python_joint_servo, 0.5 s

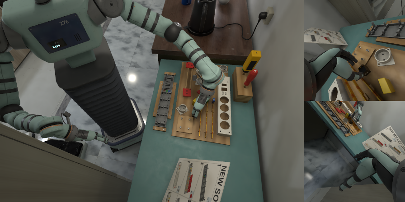R joints 34 29 -38 102 75 -82 13, 439 -50 109, 0 0 -100, 47 88 0, 81, tips 13 -10 103, 18 89 104, 3 90 105. L joints 25 55 -18 62 114 -76 -46, 483 445 64, 0 0 -100, -63 77 0, 34, tips 13 -16 104, 18 -62 105, 4 -63 105. Torso joints 369. Base. Camera 769 163 819, -50 12 -86, 38 92 -9
right.servo_j([0.599, 0.500, -0.665, 1.772, 1.304, -1.433, 0.219])
right.gripper.move(0.081)
right.move_thumb(0.013, -0.010, 0.103)
right.move_index(0.018, 0.089, 0.104)
right.move_middle(0.003, 0.090, 0.105)
left.servo_j([0.444, 0.963, -0.320, 1.081, 1.998, -1.328, -0.795])
left.gripper.move(0.034)
left.move_thumb(0.013, -0.016, 0.104)
left.move_index(0.018, -0.062, 0.105)
left.move_middle(0.004, -0.063, 0.105)
torso.move(0.369)
base.move(0.000, 0.000, 0.000)

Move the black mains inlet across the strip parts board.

left.servo_j([0.445, 0.909, -0.319, 1.000, 1.974, -1.301, -0.875])
base.move(0.000, 0.000, -0.001)
